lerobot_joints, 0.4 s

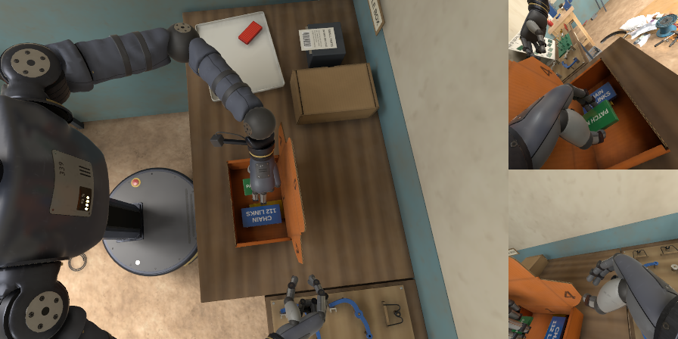R joints 22 41 0 104 73 -65 42, 579 -259 183, 13 81 -57, 99 -17 0, 22, tips 15 28 124, 23 65 125, 6 65 125, -10 40 66, -21 39 60. L joints 67 27 -70 93 88 -67 -31, 503 -5 87, 0 0 -100, -1 100 0, 42, tips 15 -17 124, 24 -74 125, 6 -74 125, -10 -43 55, -22 -42 51. Torso joints 673. Base. Camera 474 -149 902, 3 23 -97, 99 -12 0
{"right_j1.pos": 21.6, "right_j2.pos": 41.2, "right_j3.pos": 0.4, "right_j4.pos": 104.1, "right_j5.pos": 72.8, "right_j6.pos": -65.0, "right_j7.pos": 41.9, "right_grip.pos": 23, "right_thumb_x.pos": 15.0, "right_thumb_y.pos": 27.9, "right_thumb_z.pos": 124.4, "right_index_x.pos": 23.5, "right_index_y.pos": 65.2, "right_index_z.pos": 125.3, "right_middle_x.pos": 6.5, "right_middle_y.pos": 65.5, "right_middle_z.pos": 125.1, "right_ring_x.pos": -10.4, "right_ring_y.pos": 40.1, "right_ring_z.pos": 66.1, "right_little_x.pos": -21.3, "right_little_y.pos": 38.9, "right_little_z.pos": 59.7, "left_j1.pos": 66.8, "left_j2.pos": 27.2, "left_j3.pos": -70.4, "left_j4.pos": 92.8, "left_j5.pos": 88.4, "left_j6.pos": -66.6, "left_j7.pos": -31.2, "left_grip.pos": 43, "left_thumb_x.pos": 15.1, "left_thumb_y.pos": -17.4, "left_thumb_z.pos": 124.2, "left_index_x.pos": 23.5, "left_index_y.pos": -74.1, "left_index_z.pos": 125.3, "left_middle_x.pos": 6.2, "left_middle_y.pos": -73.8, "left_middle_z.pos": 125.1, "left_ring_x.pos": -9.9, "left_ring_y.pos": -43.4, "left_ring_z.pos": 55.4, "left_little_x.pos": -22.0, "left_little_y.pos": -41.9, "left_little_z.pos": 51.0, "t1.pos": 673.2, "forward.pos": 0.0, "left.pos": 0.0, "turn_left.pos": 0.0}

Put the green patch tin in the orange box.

{"right_j1.pos": 21.6, "right_j2.pos": 41.2, "right_j3.pos": 0.5, "right_j4.pos": 104.1, "right_j5.pos": 72.8, "right_j6.pos": -65.0, "right_j7.pos": 41.9, "right_grip.pos": 24, "right_thumb_x.pos": 15.2, "right_thumb_y.pos": 28.3, "right_thumb_z.pos": 124.5, "right_index_x.pos": 23.6, "right_index_y.pos": 65.3, "right_index_z.pos": 125.3, "right_middle_x.pos": 6.4, "right_middle_y.pos": 65.4, "right_middle_z.pos": 125.2, "right_ring_x.pos": -10.5, "right_ring_y.pos": 40.2, "right_ring_z.pos": 66.1, "right_little_x.pos": -21.0, "right_little_y.pos": 38.8, "right_little_z.pos": 60.0, "left_j1.pos": 61.7, "left_j2.pos": 26.6, "left_j3.pos": -72.0, "left_j4.pos": 90.1, "left_j5.pos": 85.5, "left_j6.pos": -62.5, "left_j7.pos": -35.0, "left_grip.pos": 28, "left_thumb_x.pos": 15.9, "left_thumb_y.pos": -29.1, "left_thumb_z.pos": 122.4, "left_index_x.pos": 22.8, "left_index_y.pos": -67.9, "left_index_z.pos": 124.3, "left_middle_x.pos": 6.0, "left_middle_y.pos": -68.9, "left_middle_z.pos": 124.2, "left_ring_x.pos": -10.1, "left_ring_y.pos": -42.8, "left_ring_z.pos": 55.6, "left_little_x.pos": -21.3, "left_little_y.pos": -41.0, "left_little_z.pos": 51.6, "t1.pos": 673.2, "forward.pos": 0.0, "left.pos": 0.0, "turn_left.pos": 0.0}
